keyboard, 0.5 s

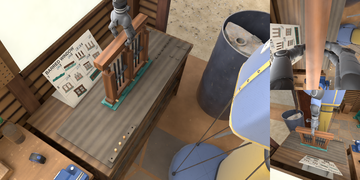R -66 843 901, 1 100 1, 85 0 -53, 50, tips 0 -37 176, 15 36 178, -15 35 178. Base. Camera 1239, 0 83 56, 100 0 0

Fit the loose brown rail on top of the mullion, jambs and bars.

> d18 f9 s12 x15
